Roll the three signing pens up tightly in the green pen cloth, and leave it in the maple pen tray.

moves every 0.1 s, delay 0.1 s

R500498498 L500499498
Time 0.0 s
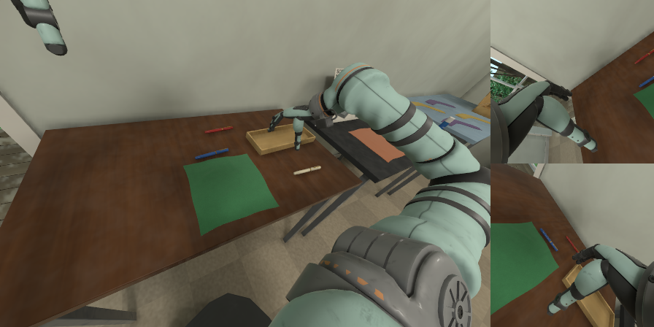C546 R540563349500600500433500574081t513490603i518589604m503590605e618543301 L454511305500600500567500426081t513510603i518411604m503410605e427486229 E457535

R500498499
R498500500500500501500 L500498498
R495502502499500502500e498505505
R492505504498501503500e495508509
R488507506498501504500e493507511
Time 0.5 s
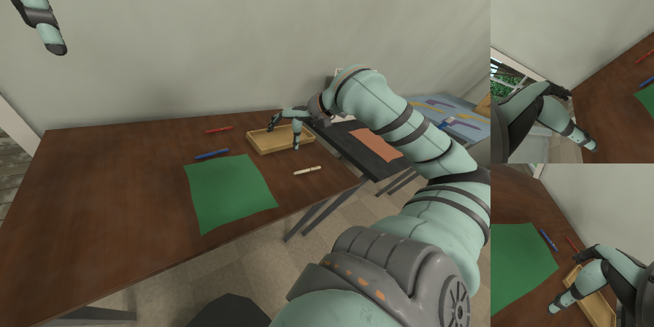C546 R539564350499600499433500574081t513490603i518589604m503590605e618544302 L454511305500600500567500426081t513510603i518411604m503410605e427486229 E457535

R484509507497500504500e493509513
R481511509497500505500e488510517
R478513510497501506500e487511518
R475514511496501505500e485511519 Le500502503
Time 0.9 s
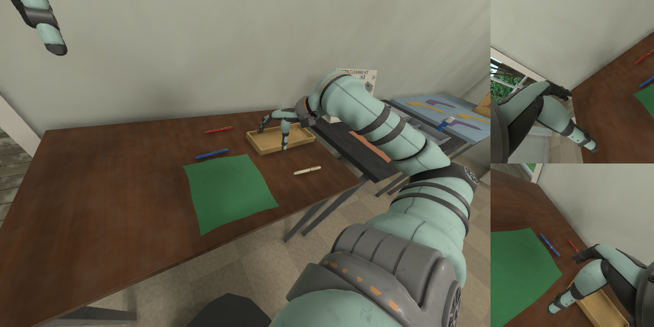C546 R532569354492600494434499575081t513490603i518589604m503590605e614548307 L454510305500600500567500426081t513510603i518411604m503410605e427486229 E457535

R472514512497501505500e482509521 Le500501502
R469515512498501504500e481508521
R468515512498501503500e479504522
R468515513499501503500e477501522
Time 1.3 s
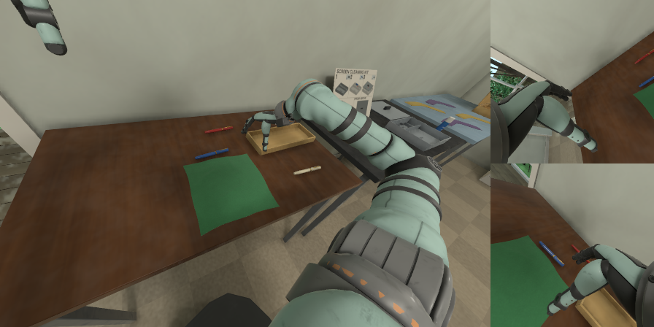C546 R520576359485598489435499576081t513490603i518589604m503590605e607552316 L454510305500600500567500426081t513510603i518411604m503410605e427486229 E457535

R469514514500501502500e477500521
R471512515501502501500e477498520
R474510517502502500500e478494518
R478508518504503499500e479492516
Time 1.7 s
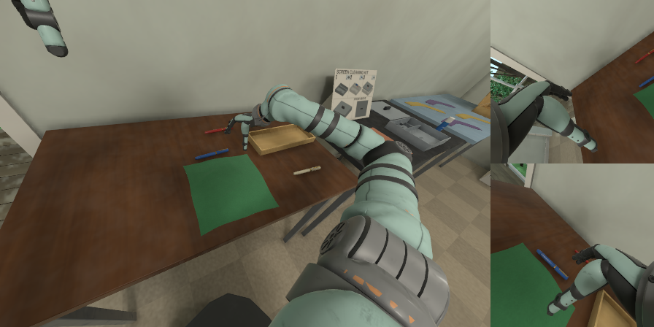C546 R506583366483598488437499577081t513490603i518589604m503590605e596551326 L454511305500600500567500426081t513510603i518411604m503410605e427486229 E457535

R483505519505503499500e479488514
R487503520506504499500e482485511
R492500522507504498500e484484509
R496499522507504498500e487485507
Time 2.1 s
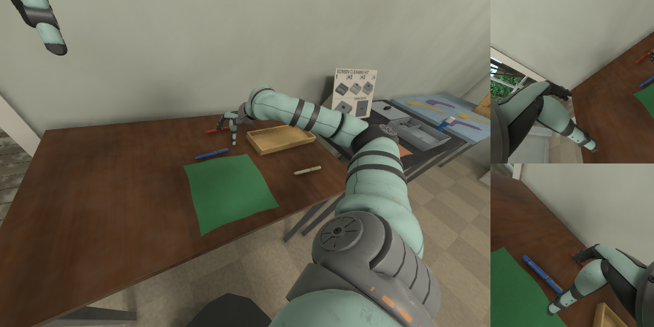C546 R498587375485599495440495580081t513490603i518589604m503590605e588545331 L454511305500600500567500426081t513510603i518411604m503410605e427486228 E457535

R500497522507505498500e490487505
R503495522506505498500e491487504
R505494520506504498500e493488503
R507494516506504499500e494489501 Le499501502
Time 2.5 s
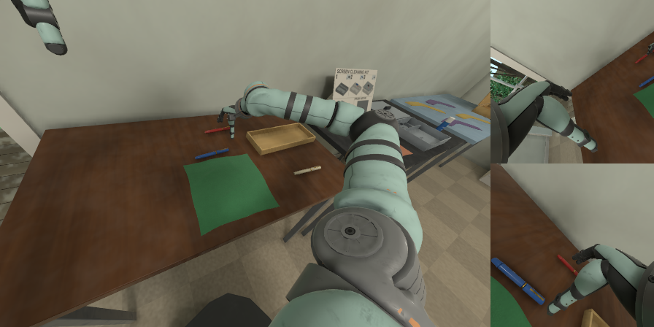C546 R498587386489599505446490583081t513490603i518589604m503590605e583538333 L454511305500600500567500426081t513510603i518411604m503410605e428486228 E457535

R508494514505504499500e495490500
R507494512504503499500e496495501
R505494510503502499500e496496501
R504495506502501499500e497497501
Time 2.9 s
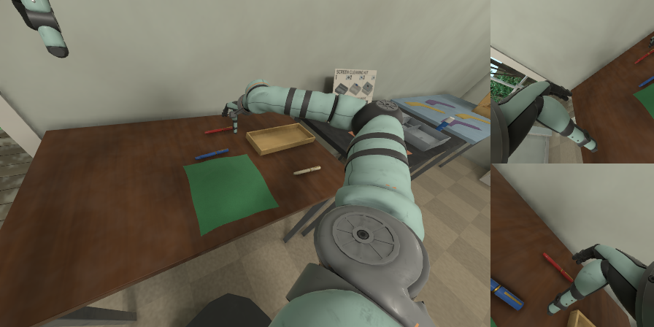C546 R501585394491599513450484585081t513490603i518589604m503590605e582533334 L454511305500600500567500426081t513510603i518411604m503410605e427486229 E457535

R503496502502501500500e499498500
hold
hold
hold
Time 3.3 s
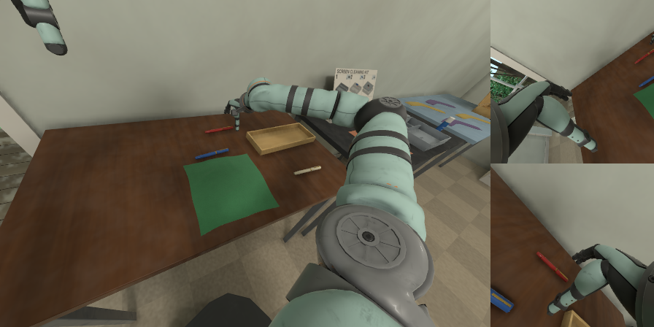C546 R502584396491598515451483585081t513490603i518589604m503590605e582532333 L455510305500600500567500426081t513510603i518411604m503410605e427486229 E457535

hold
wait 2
R500497497
R500496497
hold
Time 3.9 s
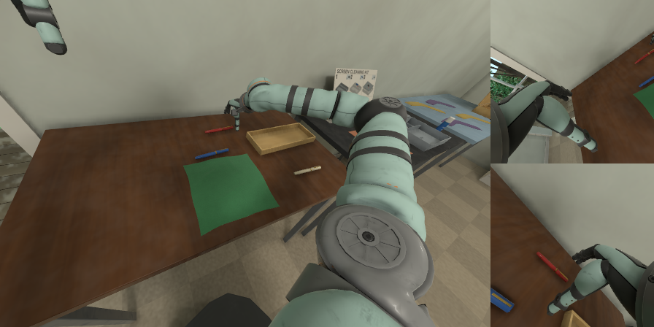C546 R502584396491598515451483585081t513490603i518589604m503590605e582532333 L455510305500600500567500426081t513510603i518411604m503410605e427486229 E457535

hold
R496503505t500501501i500499501m500498500 L493509502t500499500i500501500m500502500
R492509514t500507501i500493501m500493500 L486521506500499500500t500493501i500507501m500507500
R488515523t500511501i500488501m500488500 L480532511500498500500t500489501i500512501m500512500
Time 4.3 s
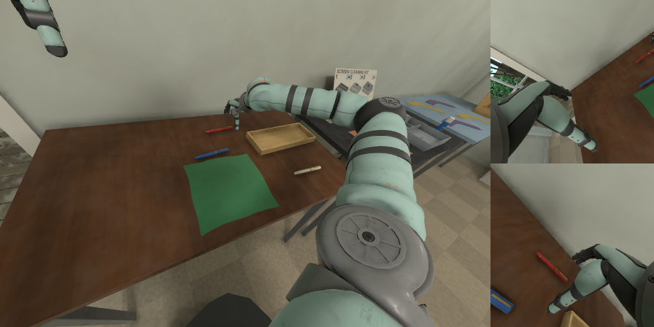C546 R501584397491598515451482585081t513490603i518589604m503589605e581532334 L453512306500600500567500426081t513510603i518411604m503411605e426487229 E457535

R486519529t500514501i500490500m500488500 L476537513500498500500t500486501i500514501m500512500
R485521531t500513500i500494499m500488500 L475539513501498500500t500487500i500512500m500512500
R485520530t500512500i500493499m500488500 L475540512501498500500t500488500i500511500m500512500
R487518526t500511500i500489500m500488500 L475540512t500489500i500510500m500512500
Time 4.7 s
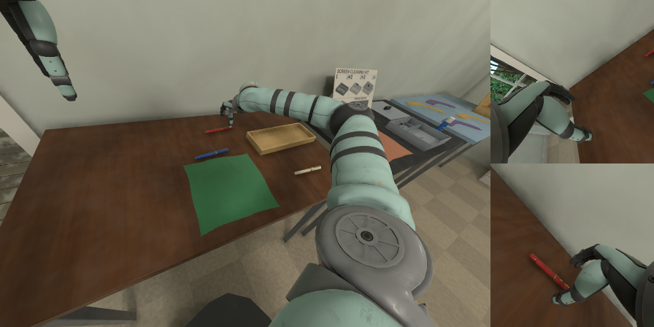C546 R496593409492599514451483585060t513504605i518576606m503576605e571540339 L444528311500600500569500428059t513496605i518426606m503424605e419496232 E457535

R490515520t500506500i500489500m500495500 L475539513500498500500t500495500i500501500m500501500
R494513512t500504500i500496500m500495500 L476539513t500491499i500504499m500501499
R497511506t500499500m500499500 L476540513500498500500t500498500i500503500m500503500
R499505502t500504499i500498499m500497499 L475540512501498500500t500498500i500504500m500503500
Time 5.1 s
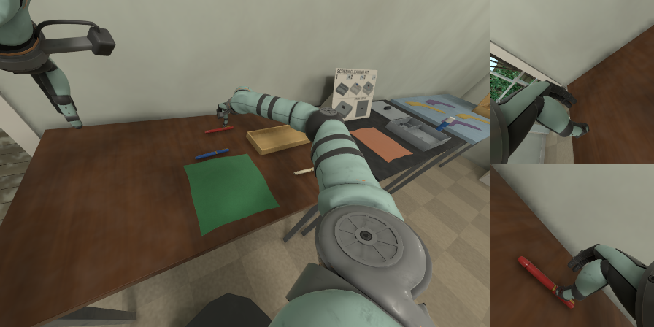C546 R491601419491599515451483585040t513513605i518565606m503566605e560547342 L433547318500600500571500429042t513487604i518433605m503431605e412507236 E457535

Rt500501500i500497500m500499500 L475540513501498500500m500501500
Rt500503500m500499500 L475539513t500499500m500501500
R499498498500500500500t500507500i500495500m500497500 L475539513501498500500t500501500m500502500
Rt499500500i501500500m500499500 L475539513501498500500t500501500
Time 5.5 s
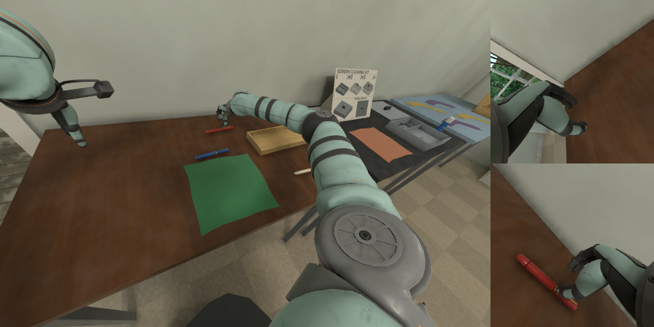C546 R491603420491598515451483585036t513515604i518564605m504564605e559548342 L423563324500600500573499431037t513485604i518437605m504434605e408520239 E457535

R500498498t500499500i500501500 L476538512501498500500
Rm500501500 L479533510
L483528509501499501500
Rt500499500 L486522507
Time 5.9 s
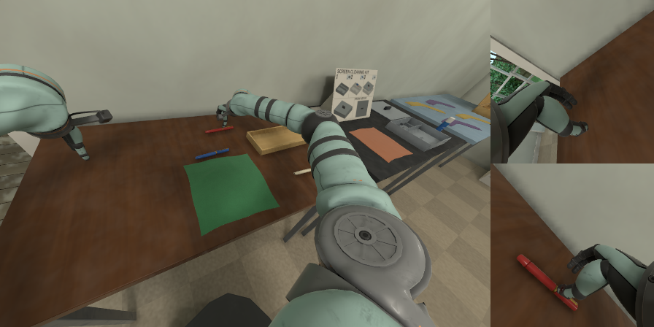C546 R491603420491599515451483585034t513516604i518563605m504563605e559548342 L411583330501600500575499433036t513485604i518437605m504436605e407532242 E457535

L489517505500499500500
L494509502500499500500
hold
hold
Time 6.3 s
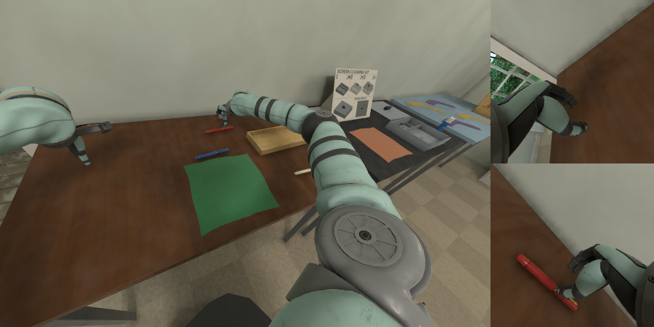C546 R491603420491599515451483585035t513515604i518564605m504563605e559548342 L406591333500600500575499434036t513485604i518437605m504436605e408538244 E457535

L500498498
hold
hold
L500497498
L500496497
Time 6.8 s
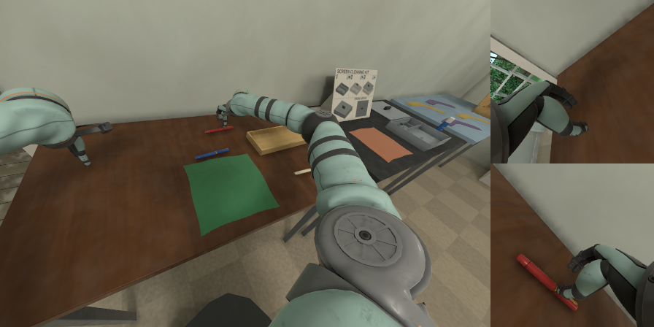C546 R491603420491599515451483585036t513515604i518564605m504563605e559548342 L406591334500600500576500435036t513485604i518437605m504436605e408538244 E457535

hold
hold
hold
R499504494
R497511490500499500500
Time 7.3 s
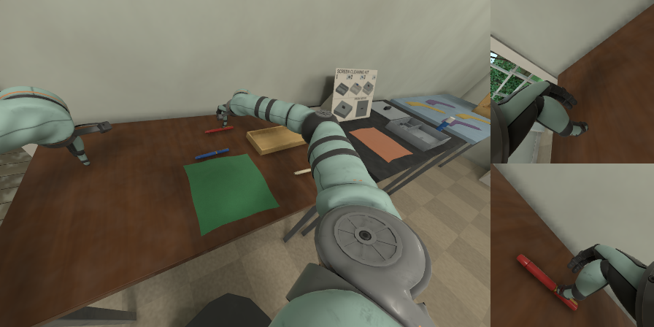C546 R491603420491599515451483585036t513515604i518564605m504563605e559548342 L406590333500600500576500435036t513485604i518437605m504436605e408538244 E457535

R497513490
R498511492
R499507495
R500505497
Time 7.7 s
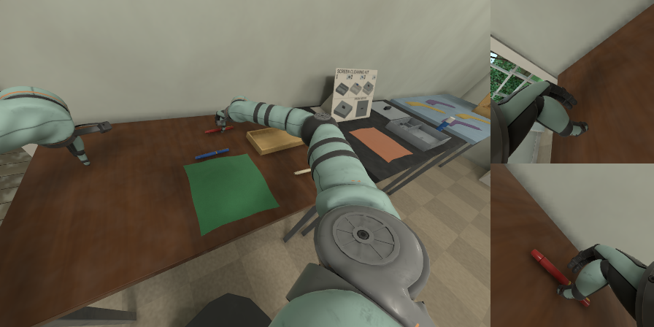C546 R490609416491599515450483585036t513515604i518564605m504563605e560550342 L406590333500600500576500435036t513485604i518437605m504436605e408538244 E457535

R500505498
R500506499
R500506500
Rt502497501
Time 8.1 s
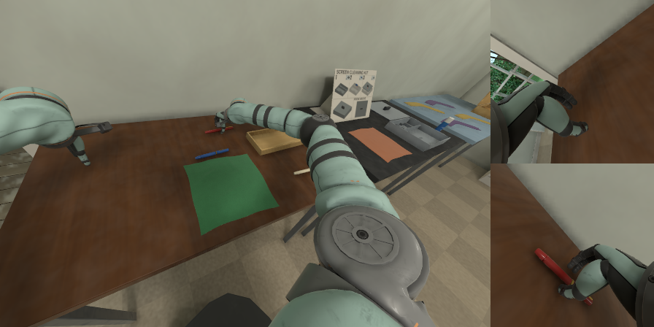C546 R489610417491599515450483585034t512517604i518564605m504563605e559551343 L406590334500600500576500435036t513485604i518437605m504436605e408538245 E457535

Rt502496501
hold
hold
R500503500t502502501i500495500m500495500 L497499486500503500500
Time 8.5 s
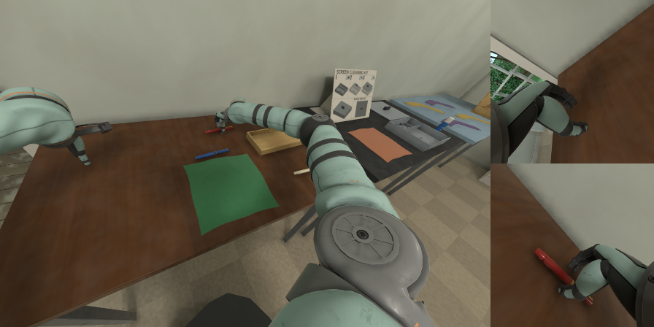C546 R489609417491599514450483585034t512517604i518564605m504563605e559551343 L406590334500600500576500435036t513485604i518437605m504436605e408538245 E457535

R500500500t501503501 L493499472500506500500
Ri500495500 L490498460500508500500
R500500499t501505500i500494500m500495500 L488498452500510500500
Rt501506500i500495500m500495500 L487498448500511499500
